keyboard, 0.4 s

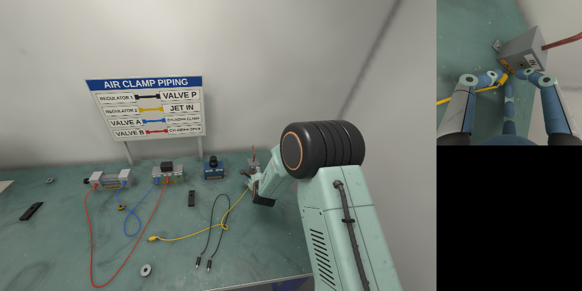R 193 643 573, 12 54 83, 90 -42 15, 26, tips 0 -22 146, 18 11 147, -18 11 147. Base. Head -7 38. Camera 1522, 0 61 79, 100 0 0

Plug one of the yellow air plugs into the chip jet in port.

> f9 w1
